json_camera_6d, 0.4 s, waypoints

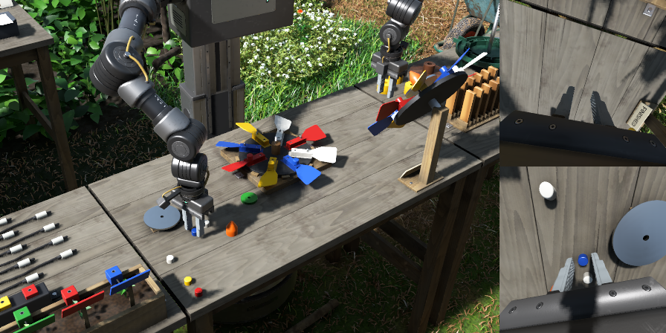R -148 165 1628, 0 80 59, -77 -38 51, 33. L 439 -243 1974, 0 81 59, 61 47 -64, 32. Base. Camera 1119, 0 -81 -59
{"right": {"position": [-0.148, 0.165, 1.628], "rotation": [-0.638, 0.460, -0.618, -0.770, -0.377, 0.514], "gripper": 0.033}, "left": {"position": [0.439, -0.243, 1.974], "rotation": [0.796, -0.359, 0.488, 0.605, 0.468, -0.644], "gripper": 0.032}, "base": [0.000, 0.000, 0.000]}

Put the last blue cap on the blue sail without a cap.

{"right": {"position": [-0.148, 0.171, 1.633], "rotation": [-0.638, 0.459, -0.618, -0.770, -0.377, 0.514], "gripper": 0.033}, "left": {"position": [0.440, -0.243, 1.974], "rotation": [0.796, -0.359, 0.488, 0.605, 0.468, -0.644], "gripper": 0.032}, "base": [0.000, 0.000, 0.000]}
